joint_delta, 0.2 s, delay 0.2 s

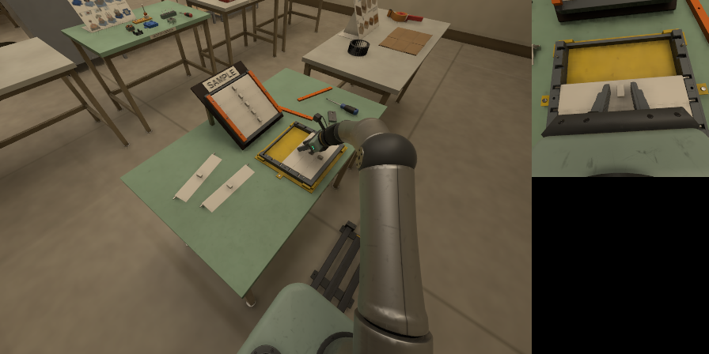R joints -33 61 -3 68 60 44 79, 597 491 47, -1 66 -75, 100 2 1, 36. Torso joints 530. Base. Camera -11 197 712, 45 38 -81, 64 -77 0

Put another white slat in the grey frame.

R498472510535508490493499 B500500500
